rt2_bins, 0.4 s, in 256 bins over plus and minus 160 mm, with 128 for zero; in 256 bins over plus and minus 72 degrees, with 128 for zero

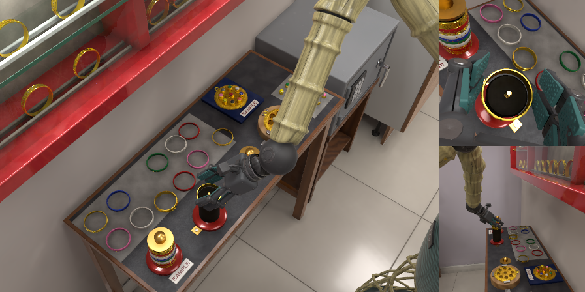R 725 11 134, 68 21 -70, 31 -95 1, 65. Base. Camera 480 608 1193, 20 -56 -80, -94 -34 0

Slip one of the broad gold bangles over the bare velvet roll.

0 129 128 79 128 128 128 113 128 128 128
